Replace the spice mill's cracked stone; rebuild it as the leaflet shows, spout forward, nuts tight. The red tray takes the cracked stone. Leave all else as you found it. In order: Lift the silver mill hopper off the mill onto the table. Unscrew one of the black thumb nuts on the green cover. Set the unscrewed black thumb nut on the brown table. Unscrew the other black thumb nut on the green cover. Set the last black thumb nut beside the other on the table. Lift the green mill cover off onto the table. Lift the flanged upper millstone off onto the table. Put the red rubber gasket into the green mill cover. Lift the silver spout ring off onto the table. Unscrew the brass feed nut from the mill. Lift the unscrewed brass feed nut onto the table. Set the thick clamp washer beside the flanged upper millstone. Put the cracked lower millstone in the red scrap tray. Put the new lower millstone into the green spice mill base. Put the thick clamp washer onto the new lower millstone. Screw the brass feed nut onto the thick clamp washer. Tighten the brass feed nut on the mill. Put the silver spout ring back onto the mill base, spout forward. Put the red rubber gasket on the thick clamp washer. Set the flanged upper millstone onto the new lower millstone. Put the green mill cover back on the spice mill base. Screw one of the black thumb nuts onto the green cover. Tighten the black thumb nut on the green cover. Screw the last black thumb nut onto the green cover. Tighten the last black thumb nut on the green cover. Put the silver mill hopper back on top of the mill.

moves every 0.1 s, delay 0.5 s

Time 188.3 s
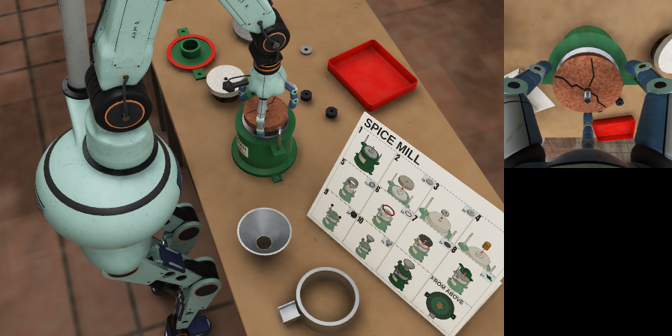C555 R506782486500600500521500598115t500436647i557533647m443533647e458648470

R500500500t500522499i469483495m531482495
hold
Rm529484495
hold
hold
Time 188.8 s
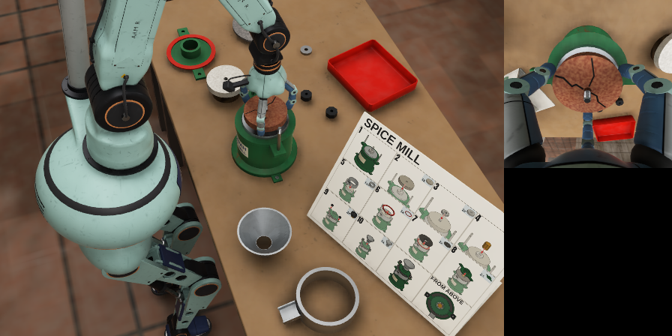C555 R506782486500600500521500598099t500440647i549528647m451528647e458648470

R500491500
R500481500
R500473500
R501469500
R506473505
R513483511
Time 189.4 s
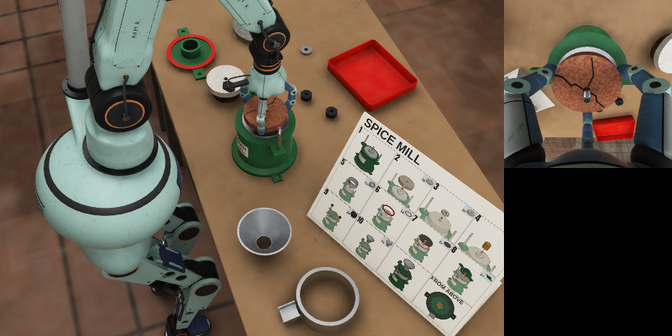C555 R506782486500600500521500598097t500441647i548527647m451527647e458648470

R525493520
R534502527m530485495
R537508531
R538511532
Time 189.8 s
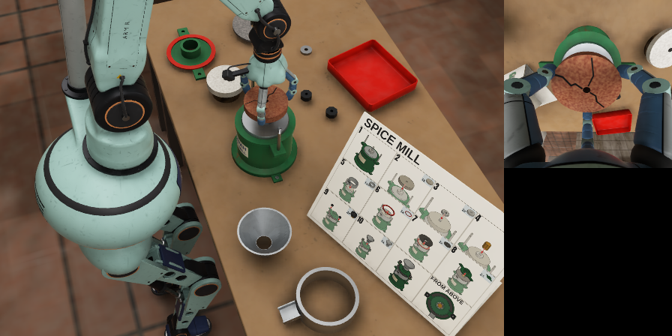C555 R506771486500600500521500598097t500441647i548527647m451527647e449646467

R538512532
R538514532
R537515532
R537516531
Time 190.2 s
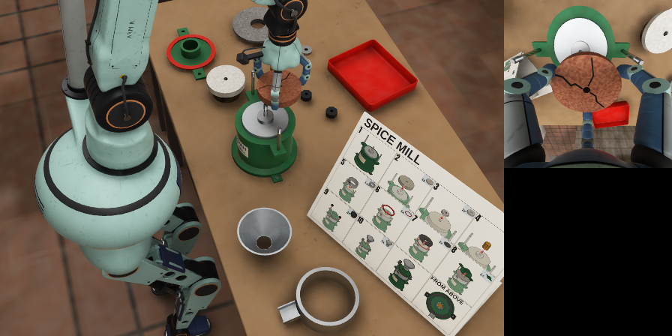C555 R516767494500600500521500598097t500441647i548527647m451527647e455648470

R537517531
R537517531
R536518530
R535519530
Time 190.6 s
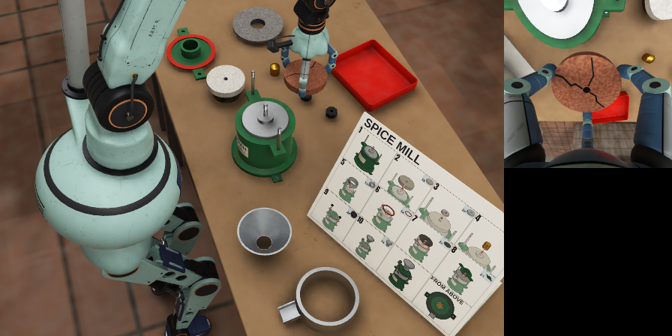C555 R533773508499600499521501598097t500441647i548527647m451527647e472656479

R535521530
R536522530
R535524529i472484495m530486495
R533526527
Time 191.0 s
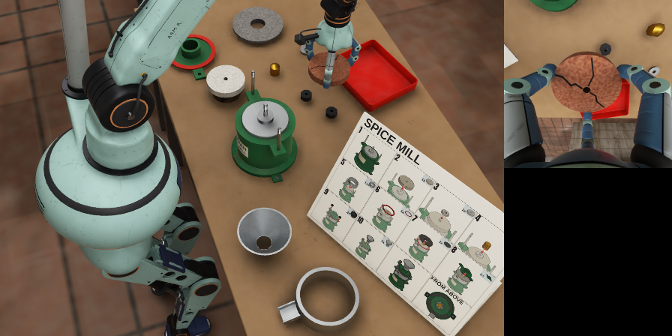C555 R550780521499600499521501598097t500441647i548527647m451527647e487669489

R528527524
R523526519
R515521512
R507515505
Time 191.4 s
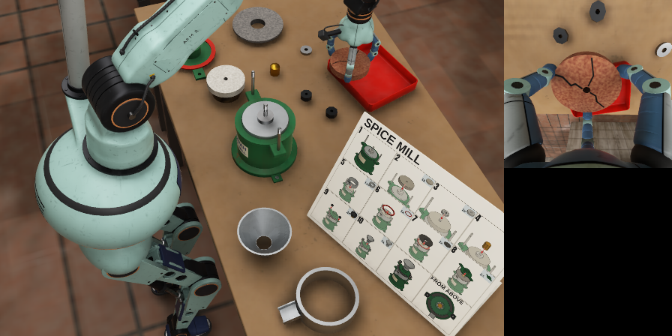C555 R565790534499600499521501598097t500441647i548527647m451527647e499686498

R502506501
R501501500
hold
hold
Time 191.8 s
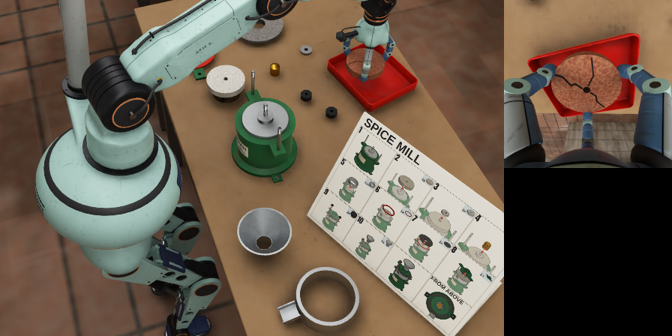C555 R578801544499600499521501598097t500441647i548527647m452527647e507709505

hold
R502506500
R505513501
R504518501
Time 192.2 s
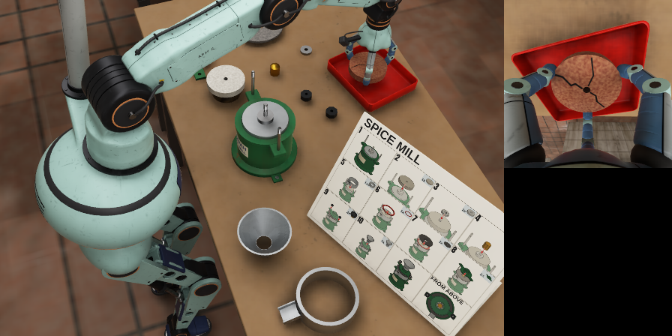C555 R580806546500600500521500598097t500441647i548527647m452527647e508714506

R501518500
R499514500
R500509500
R500504500
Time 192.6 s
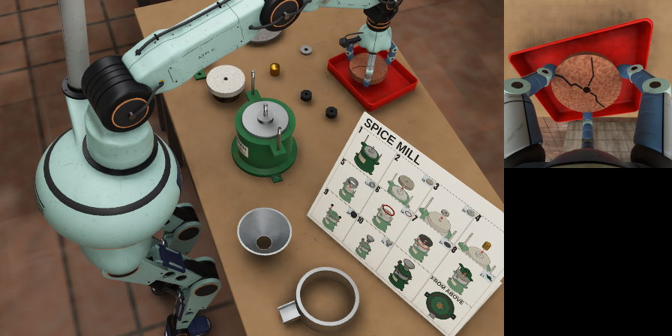C555 R580808546500600500521500598097t500441647i548527647m452527647e509715506

hold
hold
R500499500
hold
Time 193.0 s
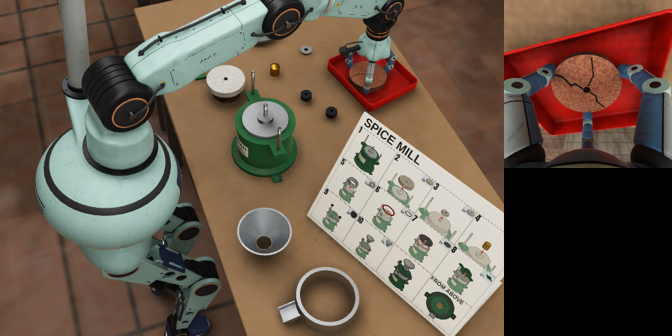C555 R581815546500600500521500598097t500441647i548527647m452527647e510722506

Ri470485495
hold
R500501500t500517499i475487496m525488496
Rt500507501i489494500m511495500
Rt500499500i501500500m499500500
Rt500497500i502501500m498501500
Rt500496500i504502500m496502500
R500500500t500496500i505503500m495503500
Rt500498500i504503500m496503500
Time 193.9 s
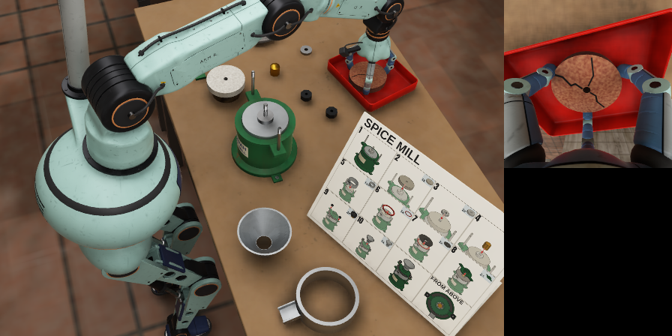C555 R581815546500600500521500598099t500440647i550527647m451527647e510722506

Rt500500499i502502500m498502500
Ri500501500
Rt500501500
Rt500501500
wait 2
R500492500t500494500i505504500m495503500
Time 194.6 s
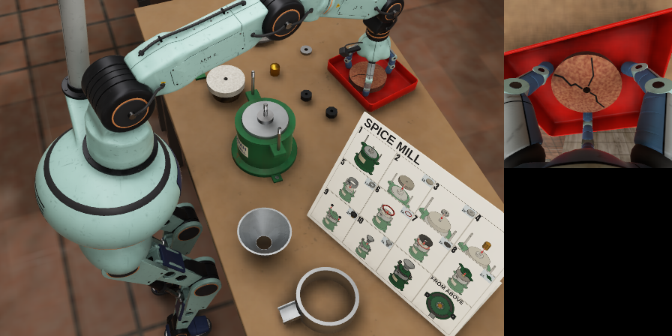C555 R581815546500600500521500598110t500436647i555531647m446531647e510723506

R500483500
R499476500
R497474499
R485474498
R470475497
R458478495
R452482494
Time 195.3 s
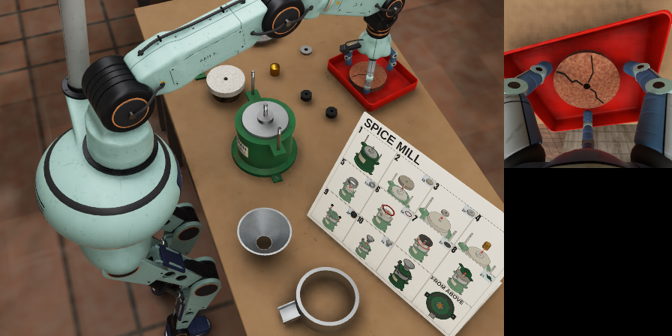C555 R581812546500600500521500598118t500433647i558534647m442533647e510720506

R449486494
R448489494
R449490494500500501500
R448491494
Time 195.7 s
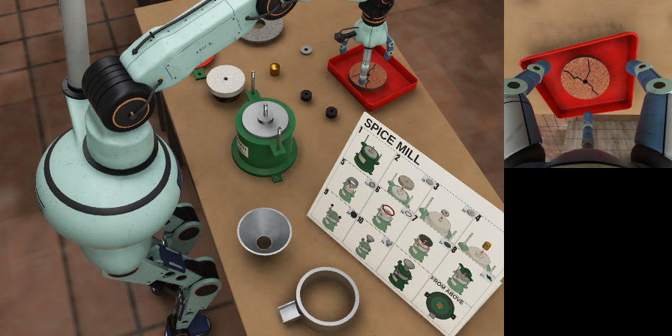C555 R574801545500600500521500598121t500431647i559535647m441534647e505704505

R448493494
R447494495
R447495494
R448496494
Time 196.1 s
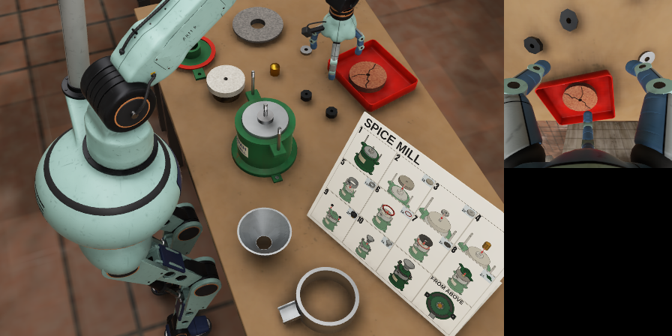C555 R552794543501600500521500598121t500431647i559535647m441534647e493682502

R448498494
R448499494
R448501494
R449503494
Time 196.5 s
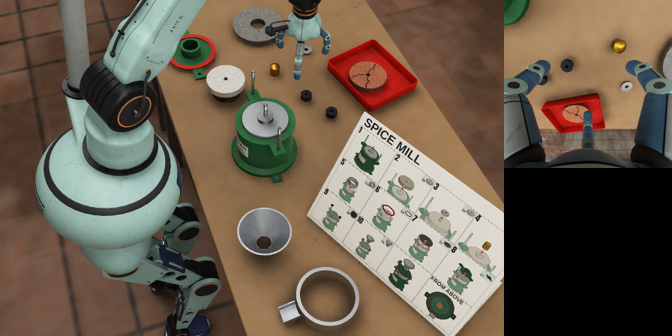C555 R529791541501600501521499598121t500431647i559535647m441534647e481669499

R453506495
R460510496
R473512497
R487511499
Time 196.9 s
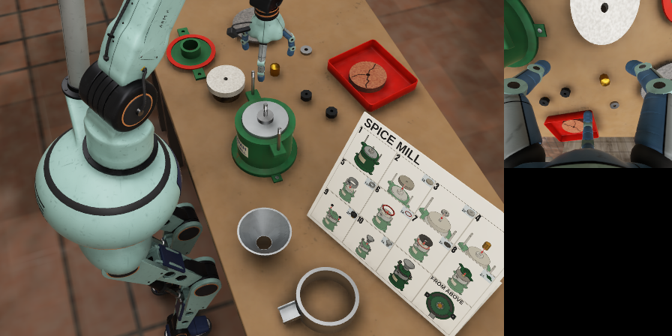C555 R506790538501600500521499598121t500431647i559535647m441534647e470660496

R495507499
hold
R500500500
hold
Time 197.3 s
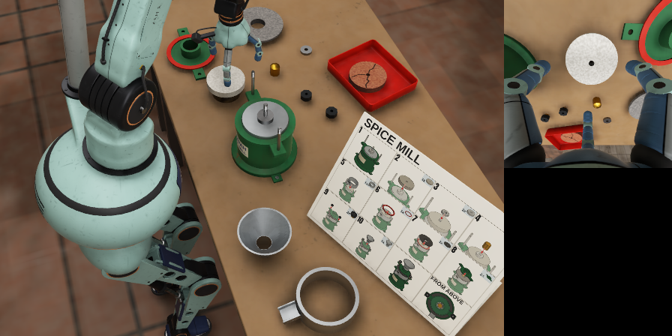C555 R485793536501600500521500598121t500431647i559535647m441534647e462657496

hold
R501508502
R501516504
R501521504
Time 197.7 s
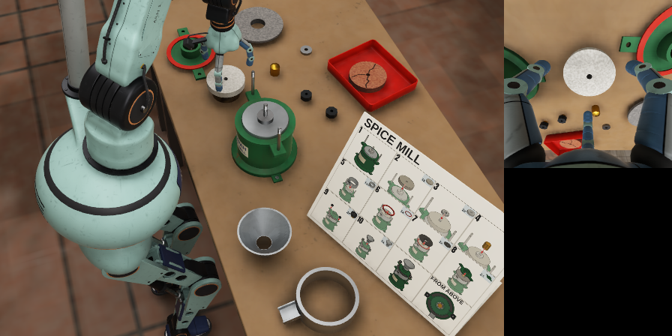C555 R482796536500600500521500598121t500431647i559535647m441534647e463658497

R501522502
R500519501
R500514500
R500507500
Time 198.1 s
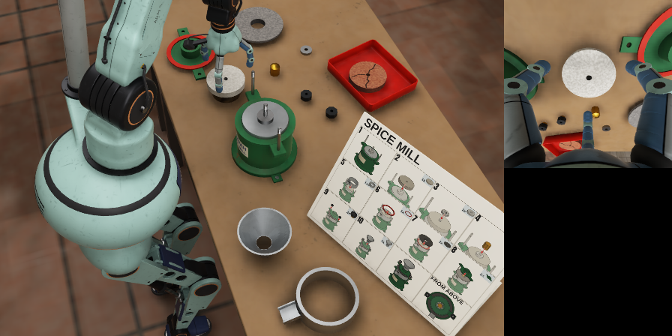C555 R482798536500600500521500598121t500431647i559535647m441534647e463658499

hold
hold
Rt500507500i496497500m504498500
Rt500513500i491494500m510495500
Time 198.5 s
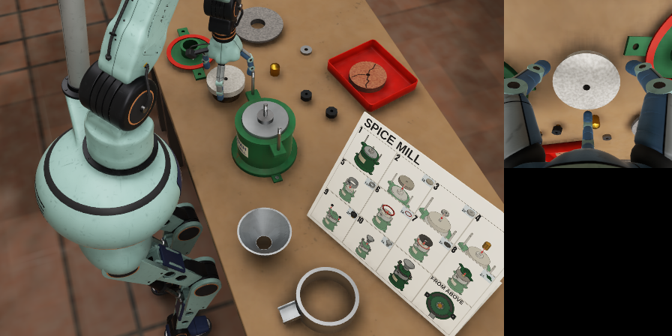C555 R482807537500600500521500598121t500431647i559535647m441534647e468664505

Ri491494500m510495500
Rt500507500i490494500m510495500
R500500500t500492500i490495500m504498500
Rt500497500i496498500m505497500
Rt500508500i484491499m517490499
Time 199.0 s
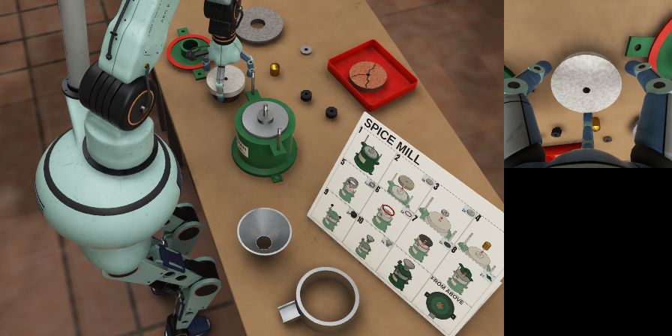C555 R482808537500600500521500598115t500435647i557533647m443533647e468665506

Rt500521500i474485496m528484496
Rt500522499i471484495m530483495
hold
Rm528484495
hold
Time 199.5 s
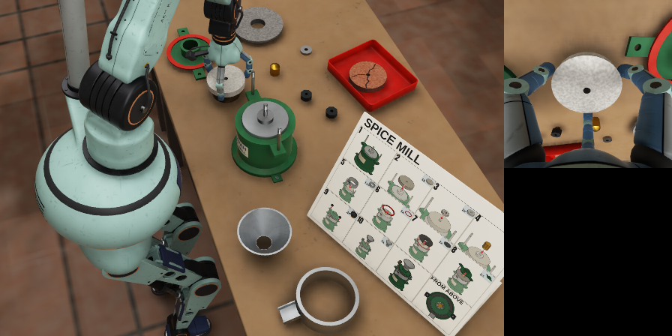C555 R482808537500600500521500598103t500437647i549528647m449529647e468665506

hold
R500490500
R500478499
R501464498
R502453496
R504448493
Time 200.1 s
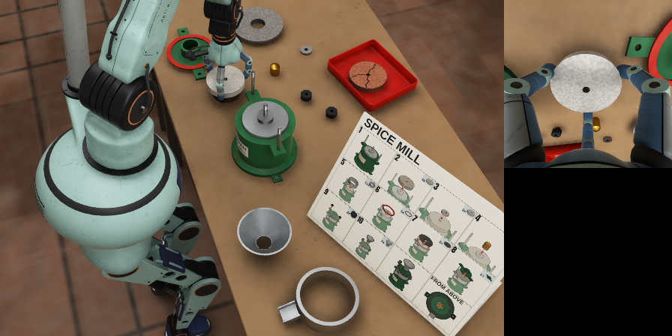C555 R482808537500600500521500598096t500440647i547527647m452527647e468665506

R506449489
R509452484
R511455480
R514459474
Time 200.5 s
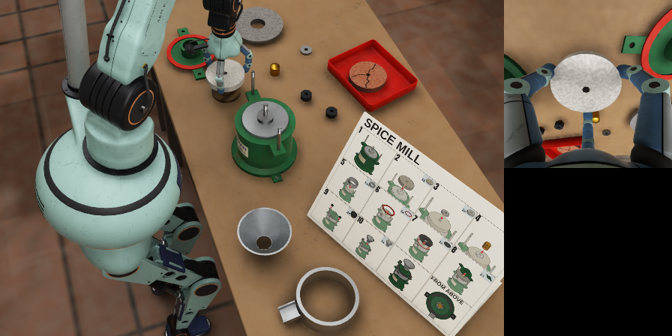C555 R482799537500600500521500598096t500440647i547526647m452527647e464660500

R516463468
R519470463
R521478460
R522486457
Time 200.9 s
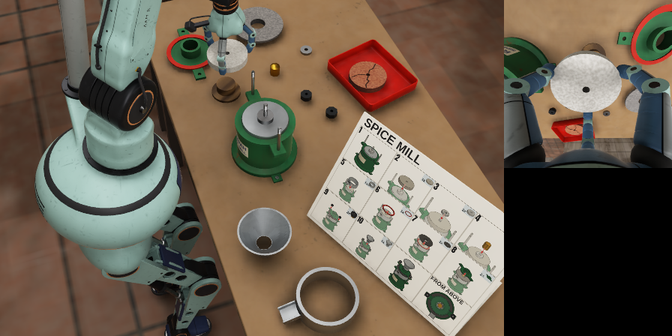C555 R485777532500600501521499598096t500440647i547526647m452527647e454649483

R523493455
R523503454
R522511456
R518519463
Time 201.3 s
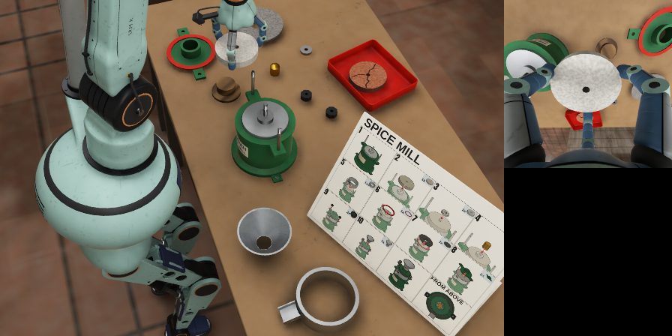C555 R491761518500600501521499598096t500440647i547526647m452527647e445645468

R514524472
R508522484
R503517494
R501509499
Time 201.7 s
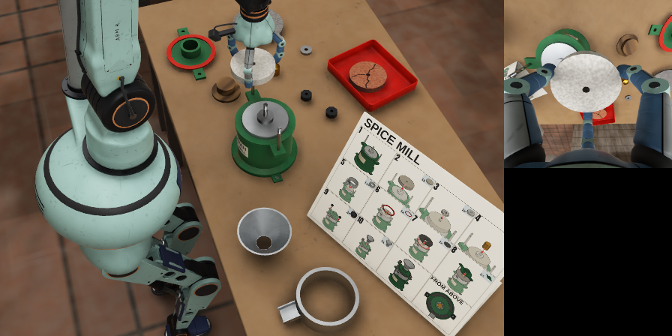C555 R501758499499600501521499598096t500440647i547526647m452527647e440644464

hold
R500499499
hold
hold
